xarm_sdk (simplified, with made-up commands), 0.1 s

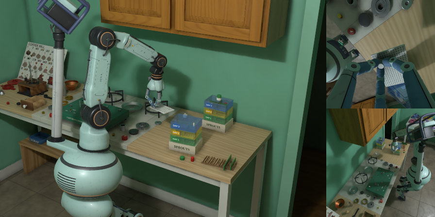R 311 -119 213, -4 6 -100, 44 -89 -7, 8, tips 0 -11 146, 12 7 146, -10 5 146. Base. Camera -1435 -1264 1116, 77 48 -41, 53 -85 0
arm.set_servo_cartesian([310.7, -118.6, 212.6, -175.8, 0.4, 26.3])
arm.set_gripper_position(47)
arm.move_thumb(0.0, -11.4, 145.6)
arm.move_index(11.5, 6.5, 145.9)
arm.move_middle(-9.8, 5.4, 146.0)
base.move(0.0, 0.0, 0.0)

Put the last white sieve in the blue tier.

arm.set_servo_cartesian([302.7, -168.4, 234.6, -175.3, 0.9, 32.3])
arm.set_gripper_position(0)
arm.move_thumb(0.0, 3.2, 137.4)
arm.move_index(-7.6, -4.9, 133.5)
arm.move_middle(9.2, -5.1, 132.9)
base.move(0.0, 0.2, 0.0)
